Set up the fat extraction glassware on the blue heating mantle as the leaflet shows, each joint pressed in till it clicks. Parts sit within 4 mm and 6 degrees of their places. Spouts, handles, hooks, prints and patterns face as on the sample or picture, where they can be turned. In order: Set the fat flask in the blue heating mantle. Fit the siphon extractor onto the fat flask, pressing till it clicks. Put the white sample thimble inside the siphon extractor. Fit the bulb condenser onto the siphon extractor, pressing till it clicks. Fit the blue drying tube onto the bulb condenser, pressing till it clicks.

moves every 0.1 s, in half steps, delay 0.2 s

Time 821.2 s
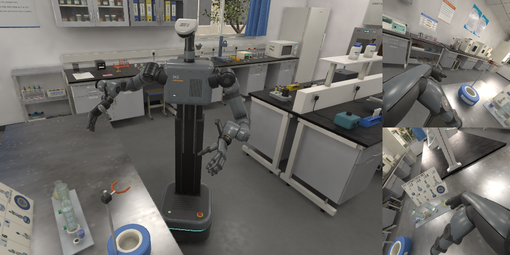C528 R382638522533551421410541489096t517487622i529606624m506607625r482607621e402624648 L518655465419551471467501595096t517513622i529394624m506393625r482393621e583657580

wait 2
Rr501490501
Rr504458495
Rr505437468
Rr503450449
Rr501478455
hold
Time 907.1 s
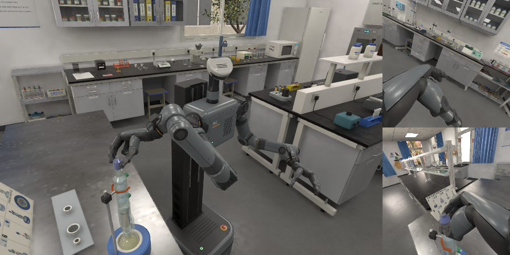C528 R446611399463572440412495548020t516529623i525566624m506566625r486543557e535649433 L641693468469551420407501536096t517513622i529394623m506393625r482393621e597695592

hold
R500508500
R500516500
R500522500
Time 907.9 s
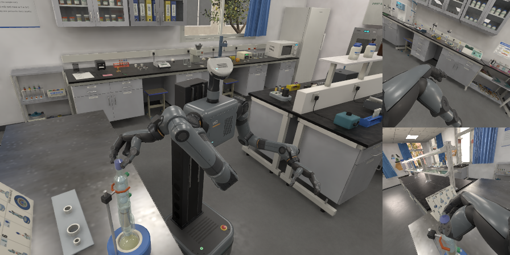C528 R446612401462570439412495548020t518529623i525566624m506566624r486543557e536651434 L642693468469551420407501536096t517513622i529394623m506393625r482393621e597695592

hold
R495520488
R495508488
R494500490
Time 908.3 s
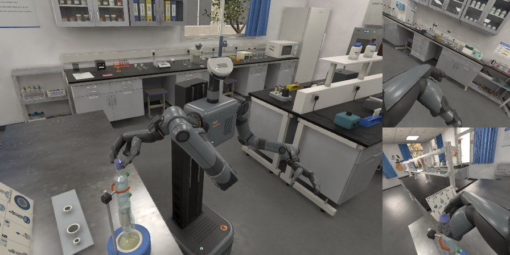C528 R446612401463571440413495548020t519529623i525566624m506566624r486543557e535651434 L642693468469551420407501536096t517513622i529394623m506393625r482393621e596695592

R497494494
R499488497
R500486500
R501488503
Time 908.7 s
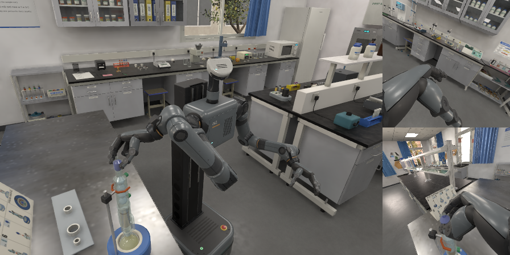C528 R446611399464572441412496548020t516529623i525566624m506566625r486543557e535649433 L641693467469551420407501536096t517513622i529394623m506393625r482393621e597695592

Rt506533486m500482492
hold
hold
hold
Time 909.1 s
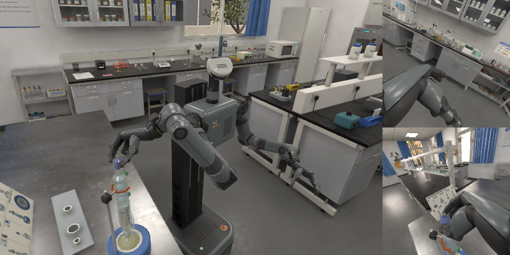C528 R446610399464572441412496548020t517529623i525566624m506566625r486543557e535648432 L641693468469551420407501536096t517513622i529394623m506393625r482393621e597695592

hold
R501496503505504503500t504528489i499485496m500484494
R500496504513506505500t504525491i499487496m500486494
Rt504523492i499488497m500487495
R501498503t503521493i499489497m500488495
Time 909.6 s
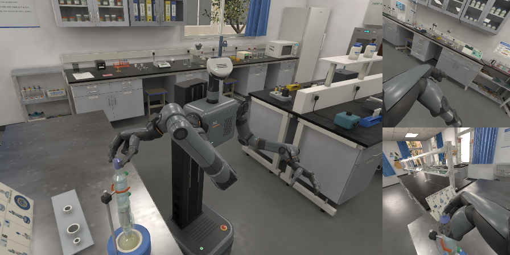C528 R446610400462573444413493550020t518529623i525566625m506566625r486543557e534648432 L641693468469551420407501536096t517513622i529394623m506393625r482393621e597695592

Rt502520494
Rt502519494i499490497m500489496
Rt502519494m500490496
R501500503502498501500t502518494
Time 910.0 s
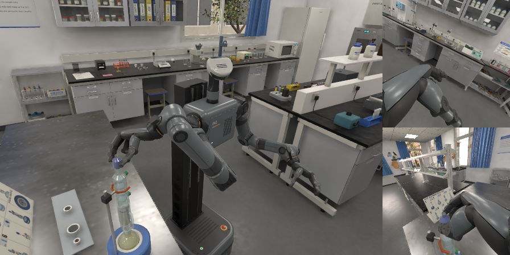C528 R446610400461574446414491550021t518529623i525566625m506566625r486543557e534649432 L641693468469551420407501536096t517513622i529394623m506393625r482393621e597695592

R502504505502496501500t502518495
R502506508500496500500
R502506505i499491498
R501504503t501509498i500496499m500495498
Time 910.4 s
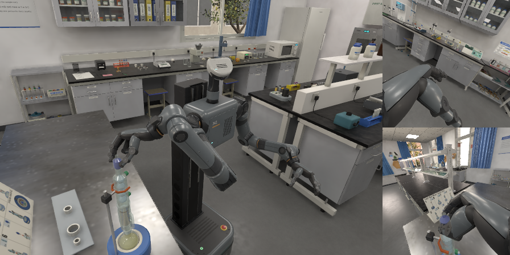C528 R446611400462575445413491548021t519528623i525566625m506566625r486543557e534649433 L641693468469551420407501536096t517513622i529394623m506393625r482393621e597695592

Rt500500499i500499500m500501500
Rt500499500i500501500
Rt500499500i500502500m500502500
Rt500499500i500502500m500502500
Rt500498500i500503500m500503500
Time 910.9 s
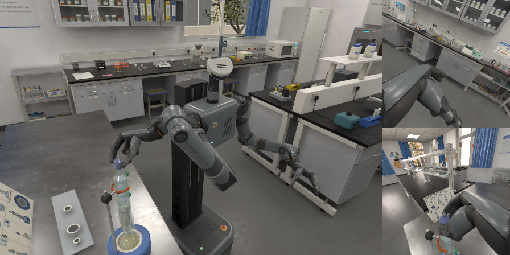C528 R446611401462575445413491548026t519526623i526569625m506568625r486543557e535650433 L641693468469551420407501536096t517513622i529394623m506393625r482393621e597695592

Rt499492500i501507500m500508500r500499504
Rt499490500i501509500m500509500r500499505
Rt499492500i501506500r500499505
Rt499496500r500499505
Rr500499504
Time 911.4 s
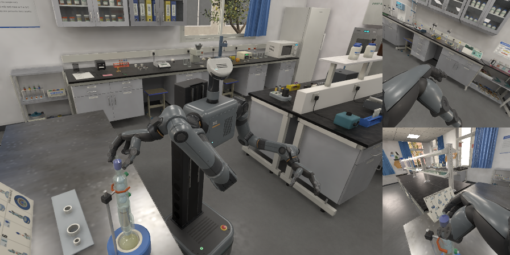C528 R446611401462575445413490548042t518518623i526577625m506576625r487542561e535650433 L641693468469551420407501536096t517513622i529394623m506393625r482393621e597695592

Rr500499504
hold
hold
R509482514t500498500i500502499m500502499
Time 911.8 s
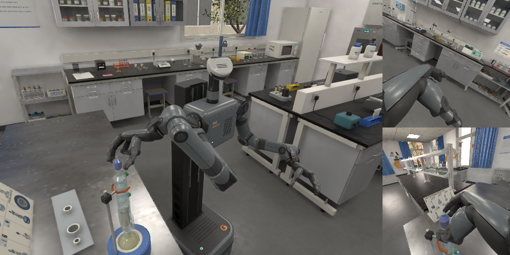C528 R446611401462575445413490548046t517516623i526578625m506578625r487540567e535650433 L641693468469551420407501536096t517513622i529394623m506393625r482393621e597695592

R521462529t500492500i501508499m500508499
R531446544t500487500i501513500m500513500
R537438554t500484500i501515500m500516500
R537436558i501511500
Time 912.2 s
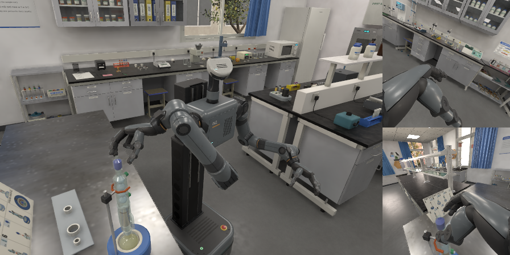C528 R451602408462574445413490548066t517506624i527588625m506588625r487540567e536645432 L641693468469551420407501536096t517513622i529394623m506393625r482393621e597695592

R536440556
R531452548
R525462538
R514480521
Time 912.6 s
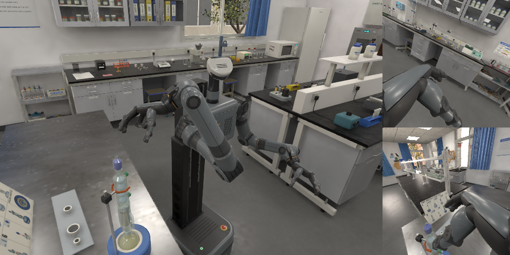C528 R459590420462574445413491548083t517497623i528596624m506597624r487540567e539636432 L642693468469551420407501536096t517513622i529394623m506393625r482393621e597695592

R503494506
hold
hold
hold
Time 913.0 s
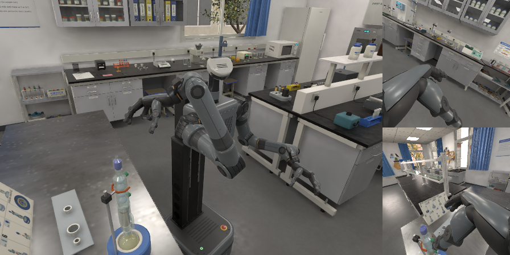C528 R460588421462574445413491548083t517497623i528596624m506597624r487540567e540633432 L641693468469551420407501536096t517513622i529394623m506393625r482393621e597695592

hold
hold
hold
hold
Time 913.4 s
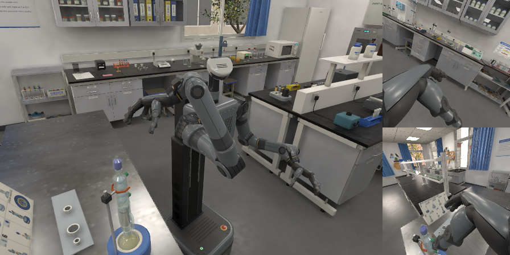C528 R460588421462574445413491548083t517497623i528596624m506597624r487540567e540633432 L641693468469551420407501536096t517513622i529394623m506393625r482393621e597695592

hold
hold
hold
hold
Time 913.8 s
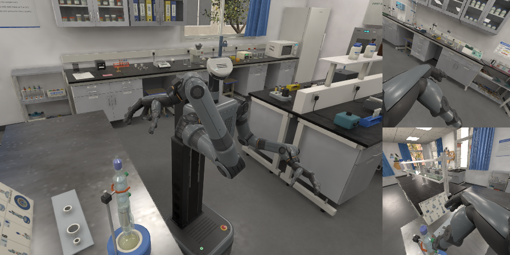C528 R460588421462574445413491548083t517497623i528596624m506597624r487540567e540633432 L641693468469551420407501536096t517513622i529394623m506393625r482393621e597695592

done
